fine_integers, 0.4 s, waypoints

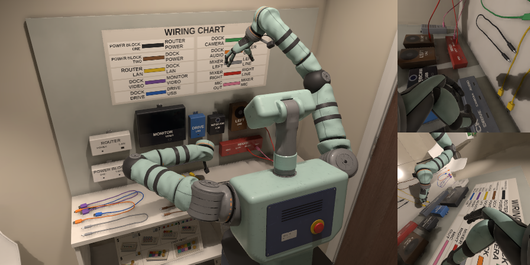R 535 -82 606, 44 -29 -85, 27 94 -19, 81, tips 13 -10 103, 18 89 104, 3 90 105. L 558 91 168, 63 35 -69, -49 87 1, 12, tips 14 -22 90, 15 -56 91, 5 -37 62. Base. Camera -507 480 921, 82 -30 -48, -34 -94 1
53497,-8189,60551,3001,26057,-3419,8060,1265,-1040,10328,1782,8902,10427,339,8965,10527,55762,9074,16834,-5876,22765,2594,1180,1441,-2200,9012,1468,-5630,9141,539,-3650,6215,0,0,0

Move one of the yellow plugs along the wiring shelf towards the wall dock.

53442,-8152,60577,3005,26056,-3405,8060,1258,-1031,10331,1785,8896,10429,337,8961,10529,59649,9014,4711,-6279,22707,2694,1191,1441,-2181,9013,1469,-5635,9137,544,-3698,6181,-1,-5,-1
